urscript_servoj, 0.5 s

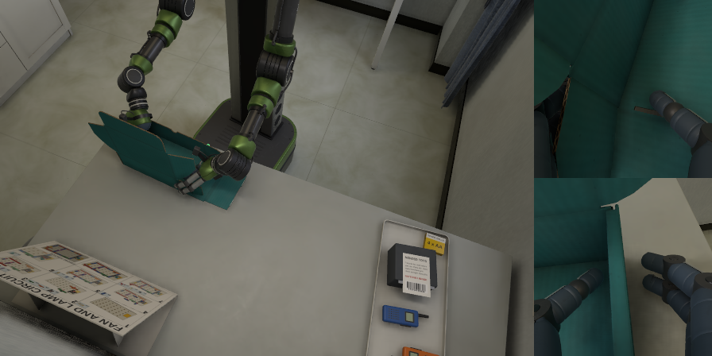R joints -8 -4 89 52 -47 52, 595 -95 815, 77 2 -64, 4 -100 1, 36, tips 0 -27 145, 12 25 147, -12 26 147. L joints 9 14 70 41 -99 -18, 594 136 813, 54 -63 -56, -83 -30 -47, 50, tips 0 34 145, 12 -33 146, -12 -33 147. Torso joints 657. Base. Camera 995 627 1904, -44 -21 -87, -50 87 4
servoj([-0.1401, -0.0612, 1.5513, 0.9103, -0.8180, 0.9140]) # right
rq_move(183) # right
set_thumb([0.000, -0.027, 0.145]) # right
set_index([0.012, 0.025, 0.147]) # right
set_middle([-0.012, 0.026, 0.147]) # right
servoj([0.1652, 0.2372, 1.2263, 0.7092, -1.7208, -0.3211]) # left
rq_move(154) # left
set_thumb([0.000, 0.034, 0.145]) # left
set_index([0.012, -0.033, 0.146]) # left
set_middle([-0.012, -0.033, 0.147]) # left
set_torso([0.657])
set_base([0.000, 0.000, 0.0000])

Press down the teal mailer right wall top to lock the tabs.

servoj([-0.1415, -0.0770, 1.5916, 0.9169, -0.8126, 0.8966]) # right
rq_move(182) # right
set_thumb([0.000, -0.027, 0.146]) # right
set_index([0.012, 0.025, 0.146]) # right
set_middle([-0.012, 0.025, 0.146]) # right
servoj([0.1601, 0.2311, 1.2175, 0.6979, -1.7053, -0.3226]) # left
rq_move(117) # left
set_thumb([0.000, 0.054, 0.146]) # left
set_index([0.012, -0.031, 0.146]) # left
set_middle([-0.012, -0.032, 0.146]) # left
set_torso([0.655])
